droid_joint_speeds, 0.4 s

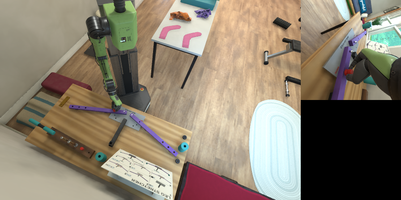R joints -22 4 115 -47 -49, 393 -212 55, 32 -50 -80, 78 62 -8, 7, tips 15 31 124, 16 62 125, 7 45 63, -10 44 55. Torso joints 784. Base. Camera 939 -154 1139, -44 21 -88, 34 94 5

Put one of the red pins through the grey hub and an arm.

[0.00, 0.00, 0.00, 0.00, 0.00, 0.85, -0.004, -0.036, 0.006, -0.007, 0.037, 0.008, 0.000, 0.000, 0.000, 0.000, 0.000, 0.000, 0.000, 0.000, 0.000, 0.000]
